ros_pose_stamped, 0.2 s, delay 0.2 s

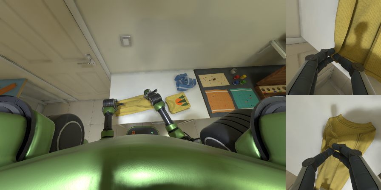R 450 -40 878, 23 5 -97, -81 -55 -22, 0, tips 0 -7 145, 12 5 147, -12 4 147. L 407 267 838, 63 15 -76, -74 -19 -65, 0, tips 0 6 145, 12 -5 147, -12 -5 147. Base. Head 0 66. Camera 91 0 1725, 41 0 -91, 0 -100 0
right_pose: {position: {x: 0.4499, y: -0.0402, z: 0.8782}, orientation: {x: -0.876, y: 0.467, z: -0.089, w: 0.076}}
right_gripper: {position: 0.0000}
right_thumb: {thumb_x: 0.0000, thumb_y: -0.0073, thumb_z: 0.1452}
right_index: {index_x: 0.0115, index_y: 0.0049, index_z: 0.1471}
right_middle: {middle_x: -0.0115, middle_y: 0.0038, middle_z: 0.1467}
left_pose: {position: {x: 0.4071, y: 0.2673, z: 0.8375}, orientation: {x: -0.741, y: 0.577, z: -0.216, w: 0.269}}
left_gripper: {position: 0.0000}
left_thumb: {thumb_x: 0.0000, thumb_y: 0.0062, thumb_z: 0.1449}
left_index: {index_x: 0.0115, index_y: -0.0047, index_z: 0.1471}
left_middle: {middle_x: -0.0115, middle_y: -0.0046, middle_z: 0.1466}
base: {forward: 0.0000, left: 0.0000, turn_left: 0.000}
head: {pan: -0.001, tilt: 1.152}

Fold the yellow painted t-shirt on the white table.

right_pose: {position: {x: 0.4141, y: -0.0487, z: 0.8510}, orientation: {x: -0.880, y: 0.453, z: -0.108, w: 0.096}}
right_thumb: {thumb_x: 0.0000, thumb_y: 0.0195, thumb_z: 0.1287}
right_index: {index_x: 0.0115, index_y: -0.0183, index_z: 0.1344}
right_middle: {middle_x: -0.0115, middle_y: -0.0177, middle_z: 0.1345}
left_pose: {position: {x: 0.4025, y: 0.2664, z: 0.8296}, orientation: {x: -0.712, y: 0.592, z: -0.225, w: 0.302}}
left_thumb: {thumb_x: 0.0000, thumb_y: -0.0197, thumb_z: 0.1289}
left_index: {index_x: 0.0115, index_y: 0.0177, index_z: 0.1350}
left_middle: {middle_x: -0.0115, middle_y: 0.0169, middle_z: 0.1339}
base: {forward: 0.0001, left: 0.0002, turn_left: 0.000}
